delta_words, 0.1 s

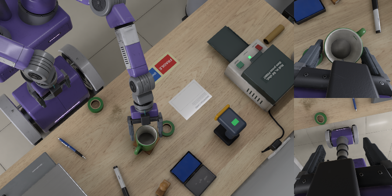R -287 1305 497, 0 100 0, -73 0 -69, 94. L 23 1490 406, 8 81 -58, -99 0 -13, 94. Camera 1578, 2 94 35, 100 -2 0

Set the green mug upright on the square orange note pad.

R right 0 L left 3 up 45 away 29 tipaway 0
